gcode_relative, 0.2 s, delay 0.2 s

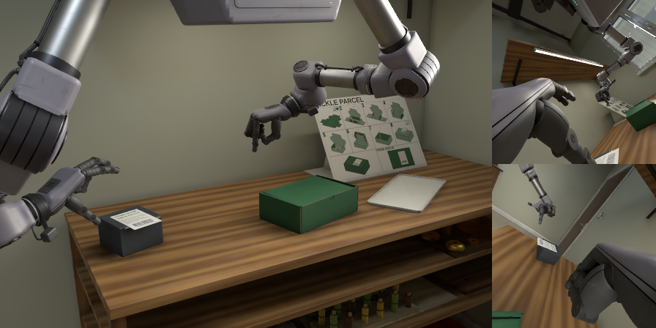R 340 -241 197, 13 36 -93, 32 87 38, 0, tips 22 45 81, 21 49 125, 5 44 74, -11 39 68, -27 37 60. L 266 219 182, 28 -84 -47, -14 45 -88, 96, tips 15 12 123, 26 -103 125, 5 -105 125, -11 -40 66, -27 -37 60. Base. Camera -741 548 525, 79 -55 -27, -58 -82 -3

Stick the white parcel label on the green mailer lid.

T2 G91 G1 X1.1 Y-1.7 Z-12.0 A0.0 B0.0 C0.0 S68.3
T2 M100 (thumb) 0.1 -7.7 0.2
T2 M100 (index) -0.8 7.8 -0.3
T2 M100 (middle) 0.0 7.2 0.0
